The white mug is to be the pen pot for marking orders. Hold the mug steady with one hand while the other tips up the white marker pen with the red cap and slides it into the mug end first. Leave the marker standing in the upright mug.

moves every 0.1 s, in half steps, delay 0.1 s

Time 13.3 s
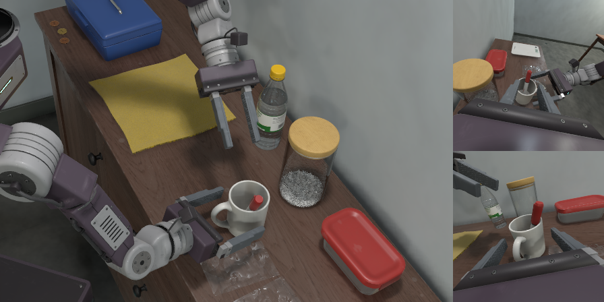C547 R521751443572531562565500424110e437679406 L521722462528556422406501467044e457639510

R442464452
R451470460
R465476471
R480486485
R492494496
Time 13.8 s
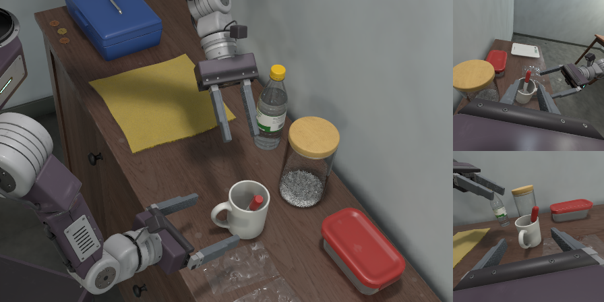C547 R510745434572531562565500424110e436665397 L520720463527556422405500468044e456637511

hold
hold
L498498500
hold
hold
R496498498
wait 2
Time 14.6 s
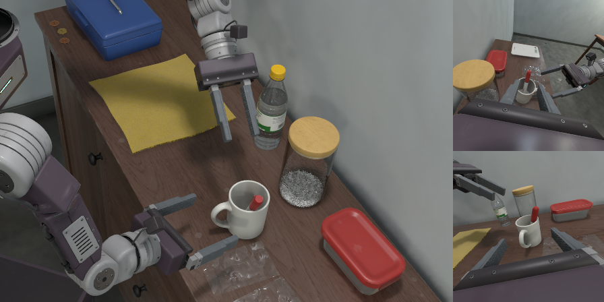C547 R509744433572531562565500424110e436664396 L520720463527556422405500468044e456637511

hold
hold
hold
hold
hold
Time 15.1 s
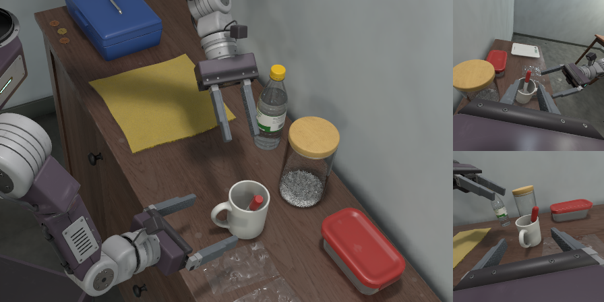C547 R509744433572531562565500424110e436664396 L520720463527556422405500468044e456637511

hold
hold
hold
hold
hold
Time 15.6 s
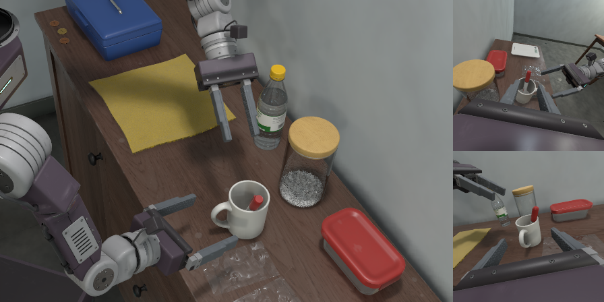C547 R509744433572531562565500424110e436664396 L520720463527556422405500468044e456637511

done
